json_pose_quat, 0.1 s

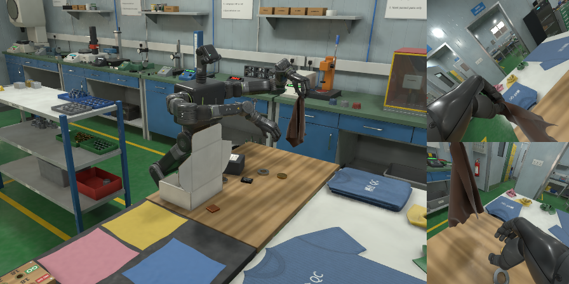R 523 -6 1012, -4 43 -90, 96 27 9, 38, tips 15 21 125, 21 73 125, 4 73 125, -13 74 121, -28 75 109. L 581 187 1202, 41 -11 -91, -88 22 -42, 0, tips 15 -39 125, 22 -52 126, 5 -52 126, -13 -47 121, -28 -49 110. Base. Camera 1434 -1524 1659, -61 70 -36, 75 66 1
{"right": {"position": [0.523, -0.006, 1.012], "rotation": [0.144, -0.581, -0.784, -0.165], "gripper": 0.038, "thumb": [0.015, 0.021, 0.125], "index": [0.021, 0.073, 0.125], "middle": [0.004, 0.073, 0.125], "ring": [-0.013, 0.074, 0.121], "little": [-0.028, 0.075, 0.109]}, "left": {"position": [0.581, 0.187, 1.202], "rotation": [0.130, -0.599, 0.771, -0.172], "gripper": 0.000, "thumb": [0.015, -0.039, 0.125], "index": [0.022, -0.052, 0.126], "middle": [0.005, -0.052, 0.126], "ring": [-0.013, -0.047, 0.121], "little": [-0.028, -0.049, 0.110]}, "base": [0.000, 0.000, 0.000]}

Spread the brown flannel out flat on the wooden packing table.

{"right": {"position": [0.536, 0.010, 1.013], "rotation": [0.175, -0.607, -0.750, -0.195], "gripper": 0.037, "thumb": [0.015, 0.020, 0.125], "little": [-0.027, 0.075, 0.109]}, "left": {"thumb": [0.018, -0.067, 0.112], "index": [0.020, -0.036, 0.119], "middle": [0.005, -0.044, 0.122]}}
